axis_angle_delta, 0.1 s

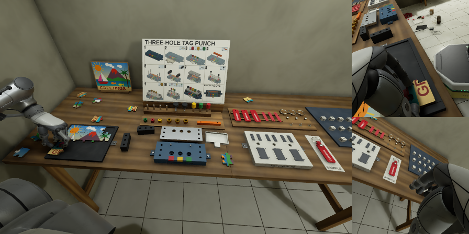R 479 -427 1049, 0 0 -100, 99 14 0, 104, tips 9 -10 133, 25 112 135, 7 113 135, -11 113 131. L 253 654 863, -31 -15 -94, -46 89 1, 20, tips 15 -25 123, 18 -74 124, 7 -48 68, -11 -46 61. Base. Head 28 42. Camera 126 40 1385, 66 35 -67, 47 -88 0

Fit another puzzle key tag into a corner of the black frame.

right position: 0.0 0.0 0.0; rotation: 0.84 0.55 0.00 0.1
left position: 0.0 0.0 -0.3; gripper: 0.5; thumb: 0.0 -1.1 -0.3; index: 0.1 1.1 -0.4; middle: 0.0 0.0 0.0; ring: 0.0 0.0 0.1
